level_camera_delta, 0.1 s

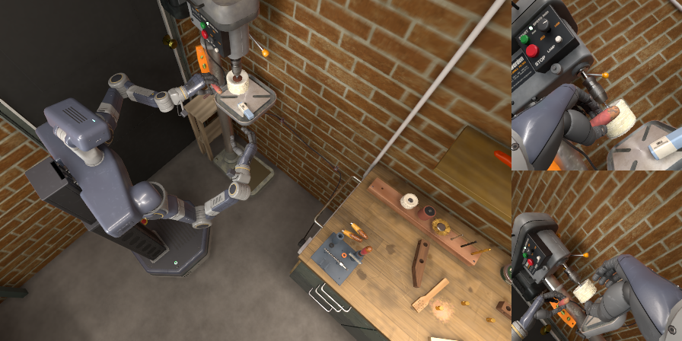R -84 1022 658, -47 0 88, 83 -34 44, 40, tips 15 19 124, 21 74 125, 4 74 125, -13 75 122, -28 77 109. L -198 1030 919, 69 58 43, -51 81 -29, 17, tips 16 -29 125, 21 -62 126, 5 -62 126, -13 -59 121, -28 -55 110. Base. Camera 1295, -1 90 43, 100 1 0

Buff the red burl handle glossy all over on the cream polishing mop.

R489500522500500500499t500500500i500501500m500500500r500500500l500500500 L512498456509502484485t503462484i499521492m500511496r501503500 B500500500
